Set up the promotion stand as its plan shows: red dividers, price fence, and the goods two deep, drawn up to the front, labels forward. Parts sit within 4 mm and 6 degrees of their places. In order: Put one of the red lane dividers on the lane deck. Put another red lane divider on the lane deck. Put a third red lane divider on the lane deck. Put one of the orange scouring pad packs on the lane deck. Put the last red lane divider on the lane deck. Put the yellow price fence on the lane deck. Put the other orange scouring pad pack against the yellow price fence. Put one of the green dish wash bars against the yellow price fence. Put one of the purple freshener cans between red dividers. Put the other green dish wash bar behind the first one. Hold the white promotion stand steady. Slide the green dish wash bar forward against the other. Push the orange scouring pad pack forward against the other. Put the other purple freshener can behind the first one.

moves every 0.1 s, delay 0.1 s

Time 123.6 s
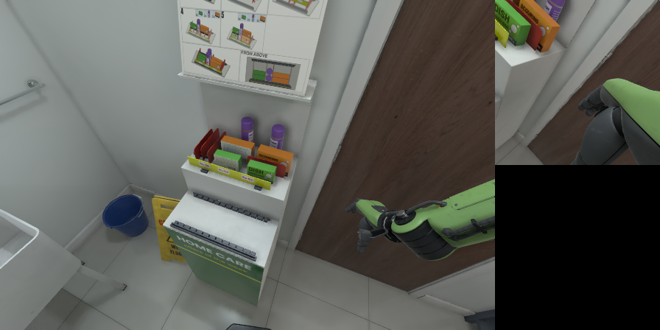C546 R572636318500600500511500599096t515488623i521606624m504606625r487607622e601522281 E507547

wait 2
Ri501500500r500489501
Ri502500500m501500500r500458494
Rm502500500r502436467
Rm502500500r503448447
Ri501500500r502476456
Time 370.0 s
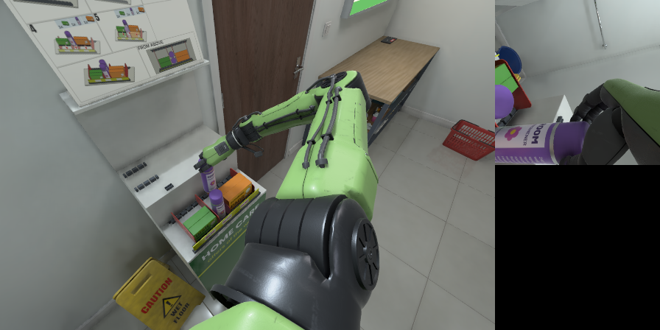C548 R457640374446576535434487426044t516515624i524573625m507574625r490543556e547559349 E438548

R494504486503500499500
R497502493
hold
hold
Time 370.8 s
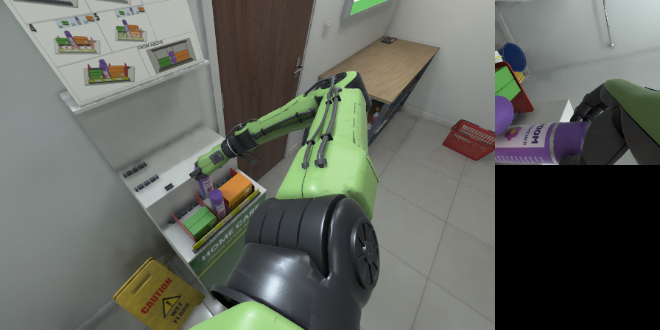C548 R456642369447576537434490425044t516515624i524573625m507574625r490543556e547559349 E438548

R501501499
hold
hold
R500500499500501499500
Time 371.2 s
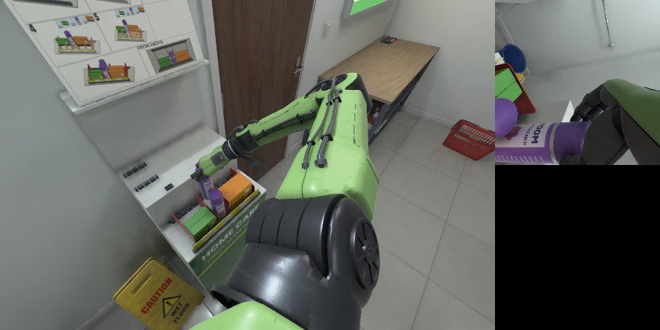C548 R457642369447576536434489425044t516515624i524573625m507574625r490543556e547560349 E438548

hold
hold
hold
R500501500
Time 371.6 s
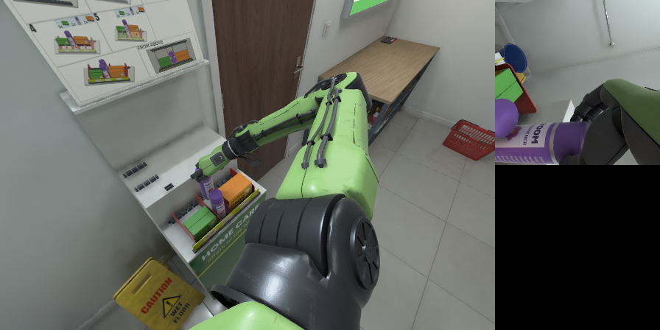C548 R457643369447577536434490426044t516515624i524573625m507574625r490543556e547559349 E438548

R500507500e501508500
R500515499e500516500
R500522500e501521499
R499526500e502525499
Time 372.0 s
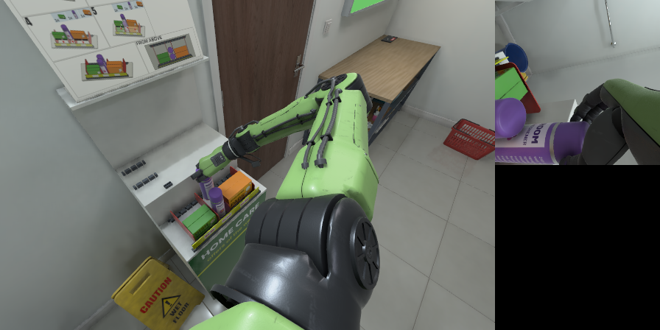C548 R457643369448577537433490426044t516515624i524573625m507574625r490543556e547560349 E438548

R499527500e502525499
R498525500e501523499
R498524501e500522500
R498523501e500522500
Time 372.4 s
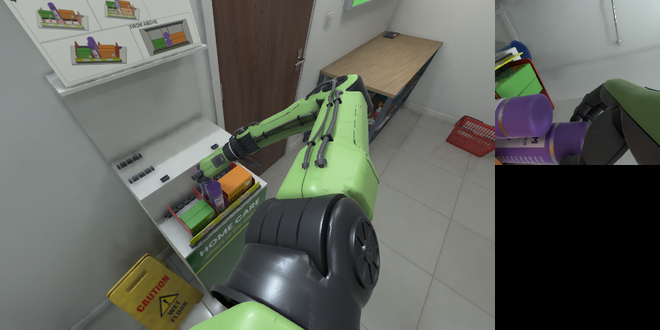C548 R458644369448577538433490426044t516515624i524573625m507574625r490543556e548560349 E438548

R498523501e500522500
R497520500e499520501
R498514500e498516501
hold
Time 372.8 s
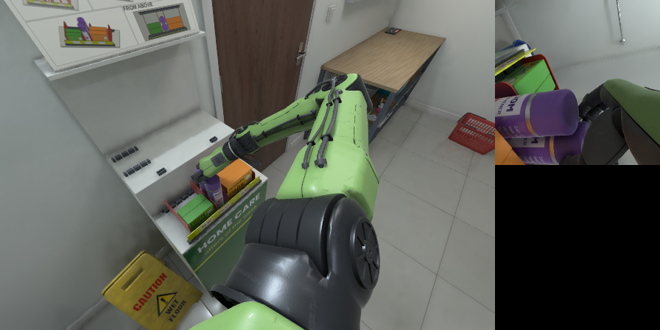C548 R457643369447577537434490426044t516515624i524573625m507574625r490543556e547560349 E438548

hold
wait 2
Rt502529493
Rt501514498i499493499m500493499
Rt500499500i500501500m500500501
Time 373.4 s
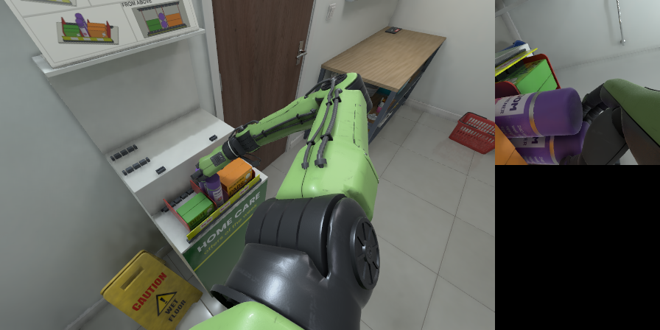C548 R457643369447577537434490426045t516515624i524573626m507575626r490543556e547560349 E438548

R499500500t500498500i500502500m500502500
Rt500498500i500503500m500503500
Rt500497500i500504500m500504499
Rt500494500i500509500m500508500r500499503
Rt500491500i500512500m500511500r500498506
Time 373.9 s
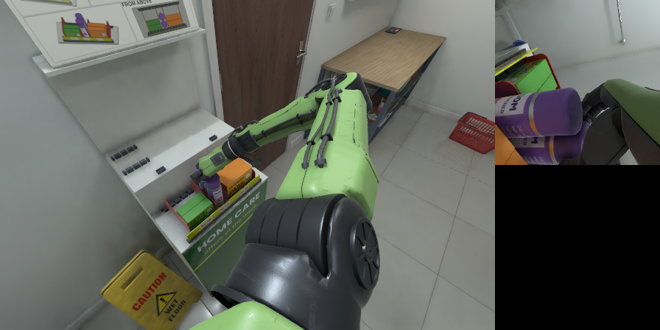C548 R457643369448577537433490426052t516511625i524577626m507578625r490543556e547560349 E438548

Rt500494500r500497507
Rt499498500m499505500r500498506
Rr500499504
hold
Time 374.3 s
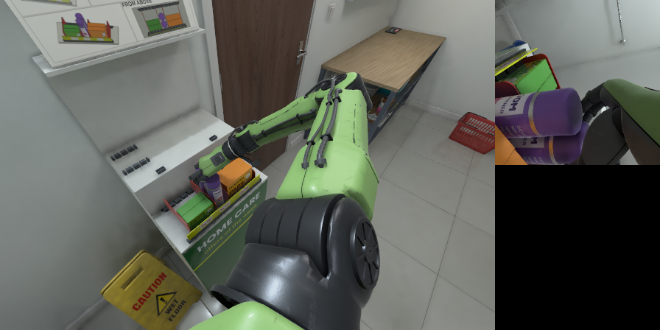C548 R457643369448577537433490426069t515505625i524588626m506588626r490540564e547560349 E438548

hold
Rr500500501
R500496500e500496500
R500488500e500488500
R500479499e500481500
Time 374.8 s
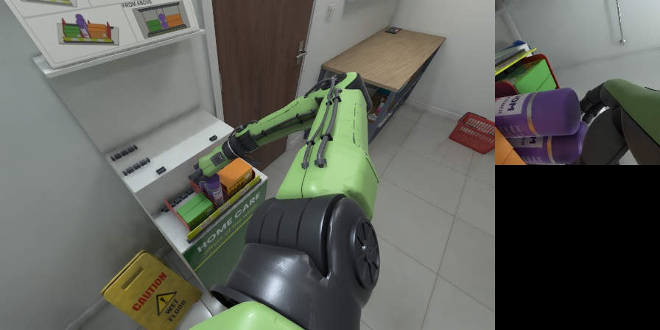C548 R457642369447577537434490426068t515505625i524588626m506588626r490540566e547559349 E438548

R500473499e499476501
R501472499e498475501
R501475499e499477500
R502476499e500478500
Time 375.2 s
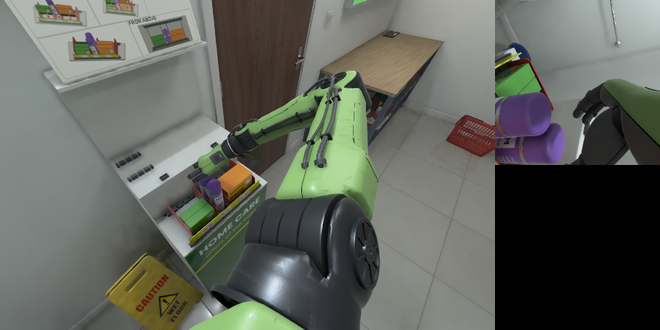C548 R456642369447577536434489426068t515505625i524588626m506588626r490540566e547559350 E438548

R502476499e500478500
R502478499e501480500
R502484499e502484499
R501493499
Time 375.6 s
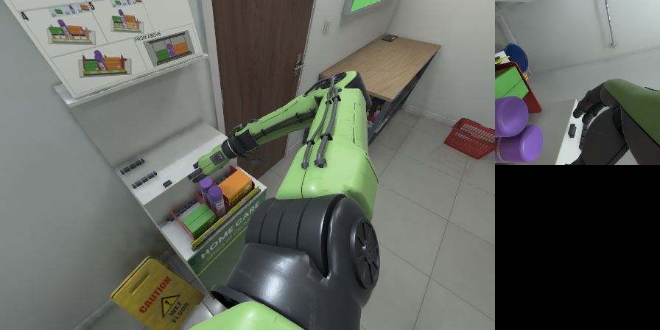C548 R457642369447577536434490426068t515505625i524588626m506588626r490540566e547560350 E438548

hold
hold
hold
hold
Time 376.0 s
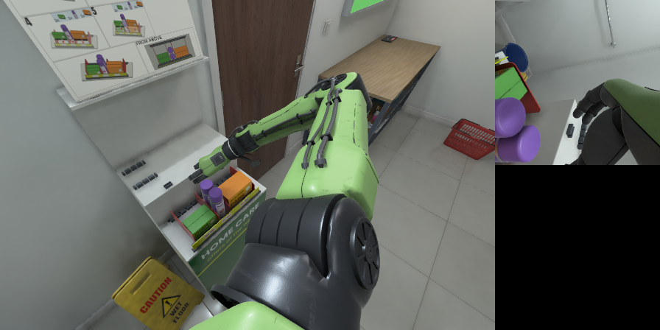C548 R457643369448577537434490426068t515505625i524588626m506588626r490540566e547560349 E438548

R500499499
hold
hold
hold
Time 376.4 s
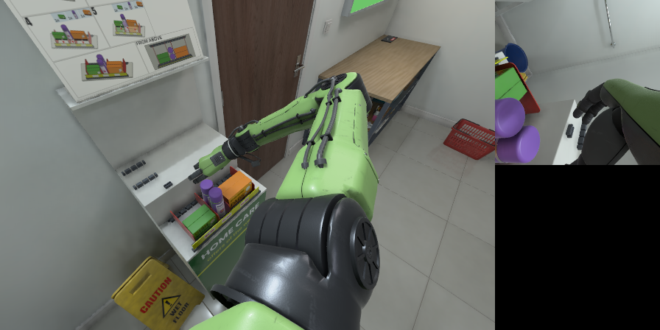C548 R457643369447577536434490426068t515505625i524588626m506588626r490540566e547559349 E438548

hold
hold
hold
hold
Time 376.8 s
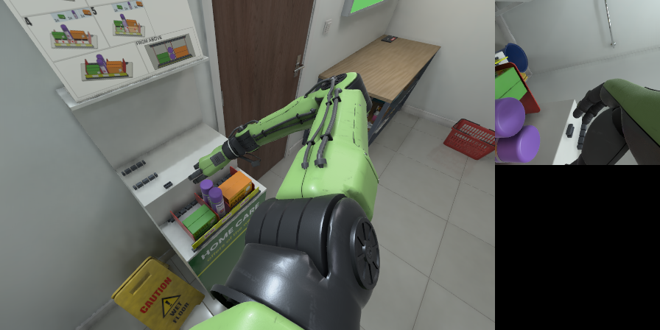C548 R457643369447577536434490426068t515505625i524588626m506588626r490540566e547559349 E438548

done
